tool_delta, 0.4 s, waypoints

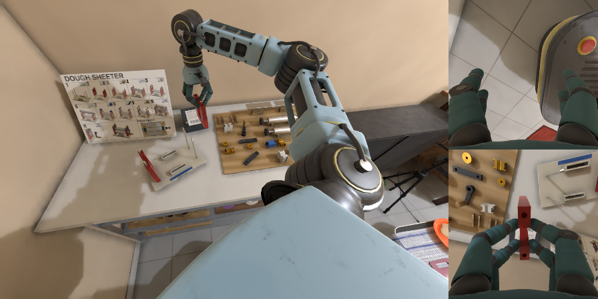R -94 330 495, 0 100 1, -89 1 -45, 9, tips 19 -11 130, 19 14 130, -19 14 130, -19 -11 130. L -236 983 -250, 0 100 0, 72 0 70, 112, tips 19 66 131, 19 -66 131, -19 -66 131, -19 66 131. Base. Head -44 52. Camera 1356, 0 78 62, 100 0 0

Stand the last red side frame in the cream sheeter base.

R556581462499501481491t500522488i500467480m500468480r500531479 L500500500 B500500500
